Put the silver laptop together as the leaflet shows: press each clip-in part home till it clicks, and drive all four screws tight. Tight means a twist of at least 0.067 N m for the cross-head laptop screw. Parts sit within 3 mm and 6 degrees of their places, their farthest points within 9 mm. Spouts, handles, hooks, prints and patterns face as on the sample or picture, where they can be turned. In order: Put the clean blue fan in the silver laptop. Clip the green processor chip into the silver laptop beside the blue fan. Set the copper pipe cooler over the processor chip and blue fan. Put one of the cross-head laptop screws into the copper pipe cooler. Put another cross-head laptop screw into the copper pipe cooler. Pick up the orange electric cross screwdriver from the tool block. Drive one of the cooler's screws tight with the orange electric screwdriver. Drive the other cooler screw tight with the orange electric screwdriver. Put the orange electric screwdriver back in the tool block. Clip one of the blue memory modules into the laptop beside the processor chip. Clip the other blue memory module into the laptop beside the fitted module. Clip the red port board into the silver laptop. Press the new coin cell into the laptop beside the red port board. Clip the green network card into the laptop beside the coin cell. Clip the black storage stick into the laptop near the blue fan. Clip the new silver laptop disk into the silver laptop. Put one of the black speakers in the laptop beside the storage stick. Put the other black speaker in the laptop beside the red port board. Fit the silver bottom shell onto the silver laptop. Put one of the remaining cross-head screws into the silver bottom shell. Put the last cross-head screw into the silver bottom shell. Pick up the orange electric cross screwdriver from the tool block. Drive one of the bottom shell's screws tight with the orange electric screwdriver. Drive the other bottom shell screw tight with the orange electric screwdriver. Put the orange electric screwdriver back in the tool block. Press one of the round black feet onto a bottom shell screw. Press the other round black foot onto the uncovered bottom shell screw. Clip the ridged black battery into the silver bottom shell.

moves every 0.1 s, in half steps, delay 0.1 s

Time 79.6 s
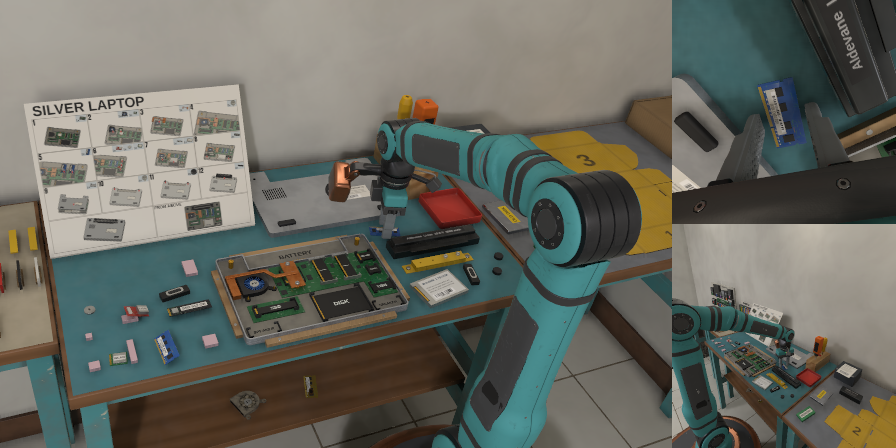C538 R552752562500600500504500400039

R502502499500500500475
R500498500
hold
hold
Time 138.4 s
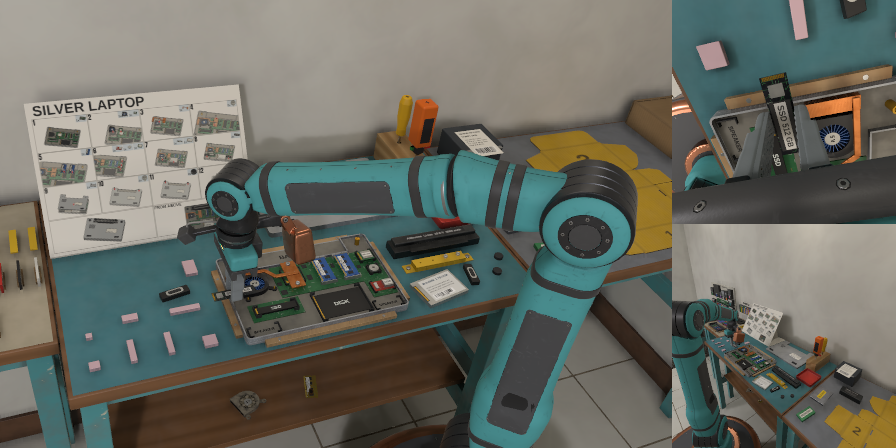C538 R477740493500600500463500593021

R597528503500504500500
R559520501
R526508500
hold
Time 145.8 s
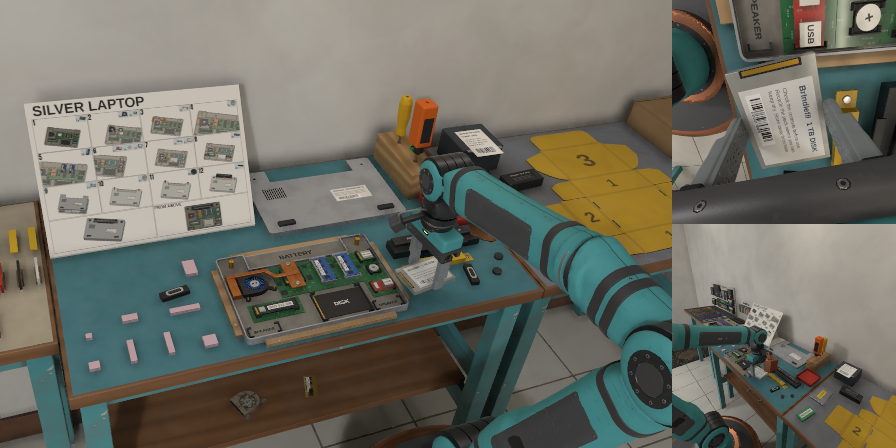C538 R564740514501600500452500587069

R377494456499512503500
R377500456499512503500
R377508456499512503500
R378518458499512503500
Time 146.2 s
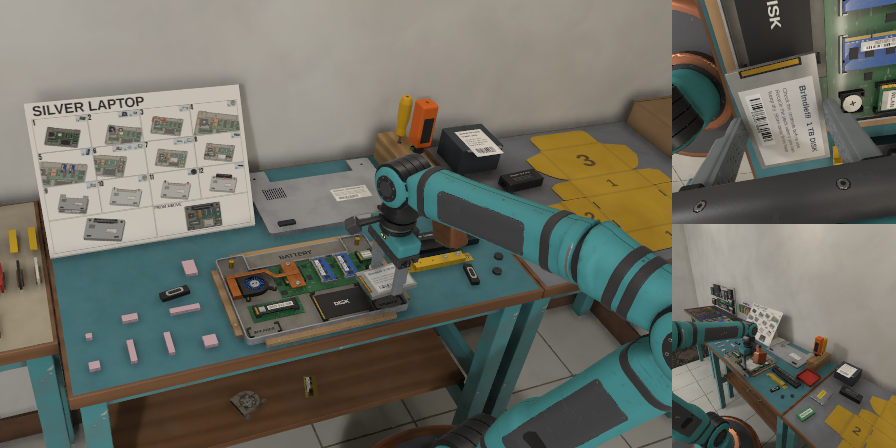C538 R544739507501600501458500591069

R386526461499512503500
R418522471
R456514484
R488504492498502501500
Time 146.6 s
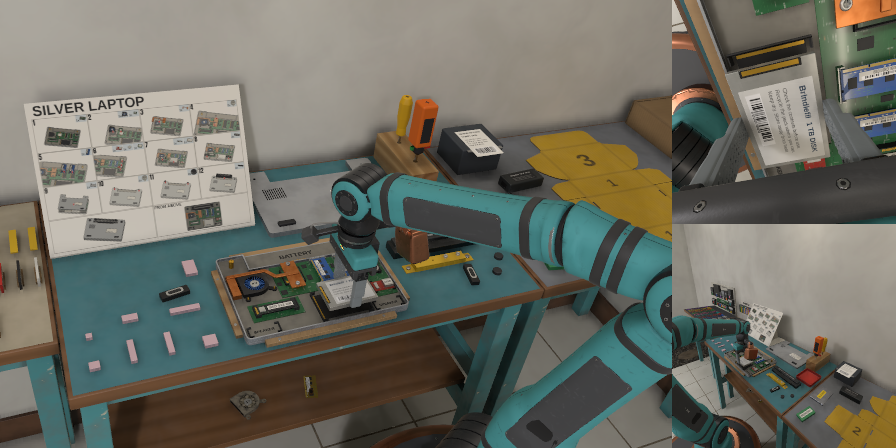C538 R527743502500600500464500593069

hold
hold
hold
R499514498
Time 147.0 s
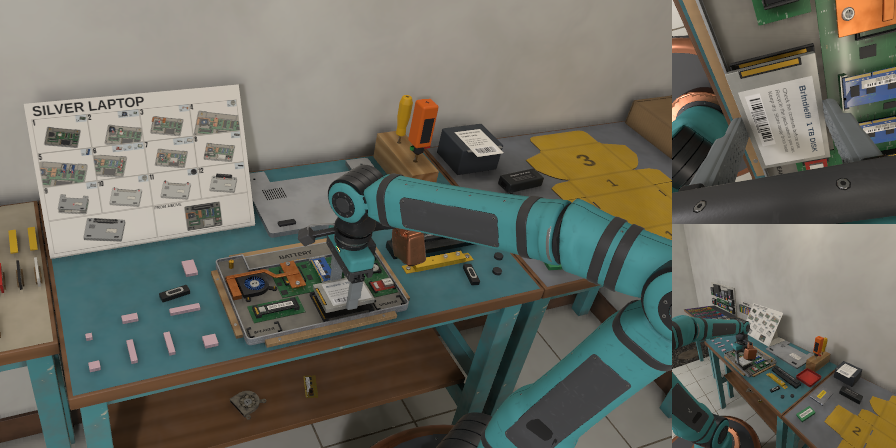C538 R526743501500600500464500593069

R499528498
R499532498
R502526499
R502524499
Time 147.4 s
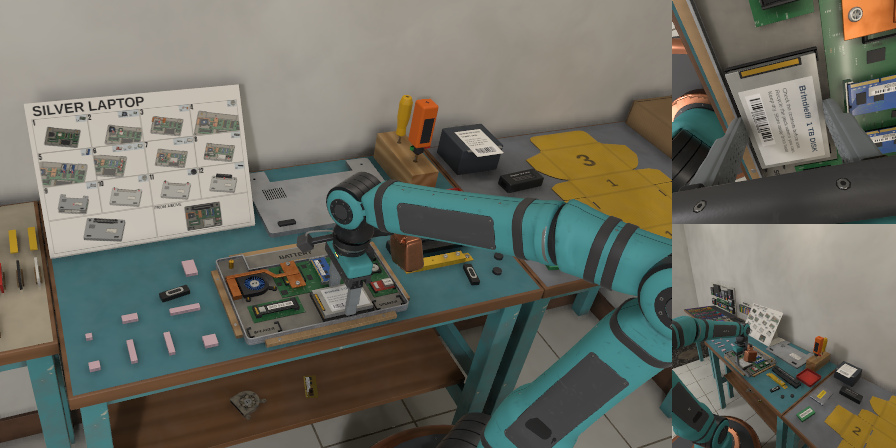C538 R526748501500600500464500593069

R501528497
R501532497
R501528497
R502510499
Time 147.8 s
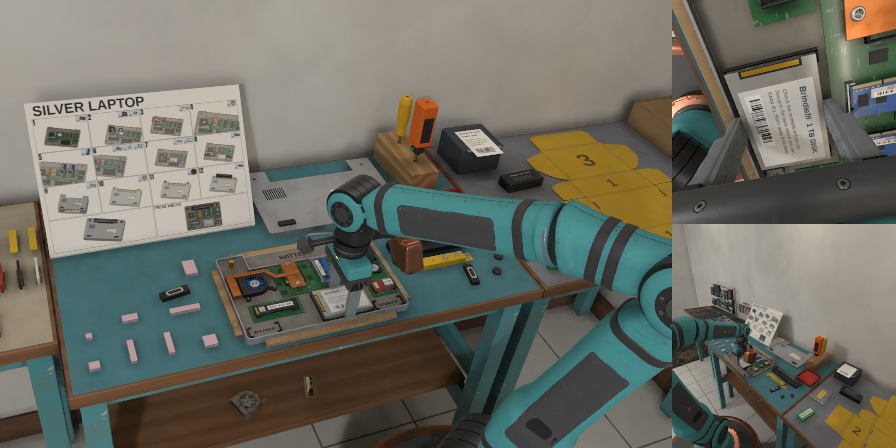C538 R526748501500600500464500593069

R502496499
R502492499
hold
hold
hold
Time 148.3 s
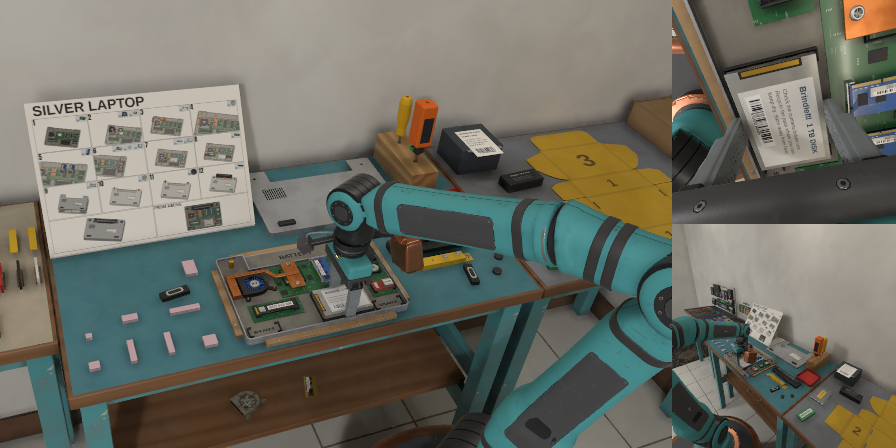C538 R526748501500600500464500593069

R501496497
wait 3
R501496497
hold
hold
R501500497
R501504497500500500510
R501506497500500500507
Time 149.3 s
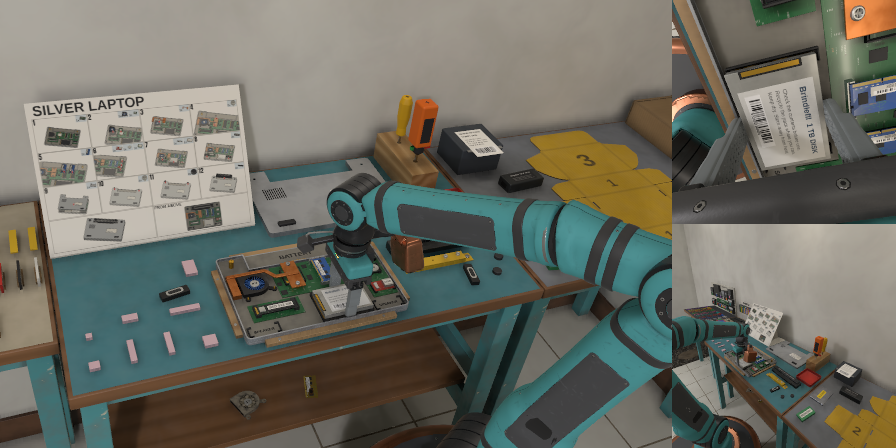C538 R526748501500600500464500593069

hold
hold
R502496499
R502484499
